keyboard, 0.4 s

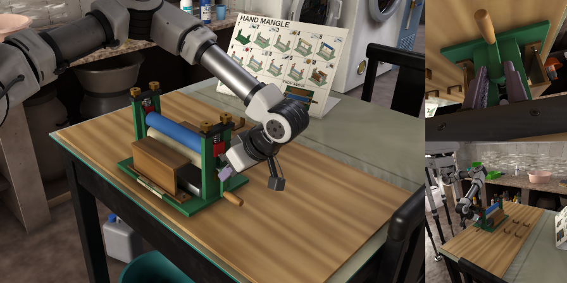R 35 509 761, -43 79 44, -74 -2 -68, 23. Base. Camera 609, 0 49 87, 100 0 0

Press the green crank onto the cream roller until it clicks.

> d2 f1 s2 j1 x23
